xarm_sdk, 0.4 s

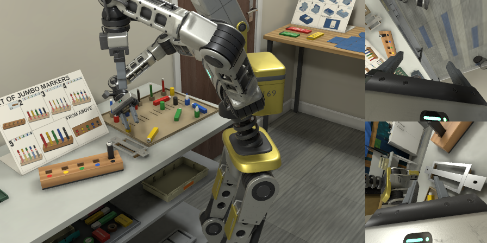R 387 -261 99, -23 83 -51, 78 -16 -60, 39. L 390 259 516, 0 0 -100, 0 100 0, 110. Base. Camera 364 1323 935, -10 -88 -47, -99 14 -4
right.set_servo_cartesian([386.7, -261.0, 99.2, -130.4, -37.9, 42.8])
right.set_gripper_position(303)
left.set_servo_cartesian([389.6, 259.4, 516.3, -180.0, 0.0, -179.9])
left.set_gripper_position(850)
base.move(0.0, 0.0, 0.0)

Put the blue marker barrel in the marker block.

right.set_servo_cartesian([325.1, -330.9, 101.9, -128.7, -11.6, 26.7])
left.set_servo_cartesian([389.3, 259.4, 516.5, -180.0, 0.0, -179.9])
base.move(0.0, -0.1, 0.0)
